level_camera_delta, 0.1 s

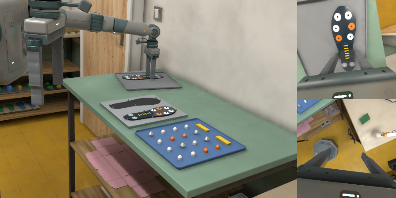R -215 274 743, 0 100 0, -6 0 -100, 128. L 48 574 1915, 0 100 0, -34 0 94, 69. Base. Camera 595, 2 36 93, 100 -7 0

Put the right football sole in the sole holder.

R500500500500500500500 L500502500500500500460 B500500500
